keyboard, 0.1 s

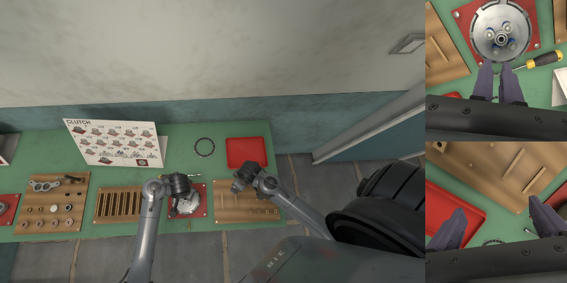R 126 870 139, 0 100 0, -67 -1 -74, 94. L -114 861 95, 0 100 0, -89 0 46, 15. Base. Head -39 69. Camera 1803, 0 93 36, 100 0 0

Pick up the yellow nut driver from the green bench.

-
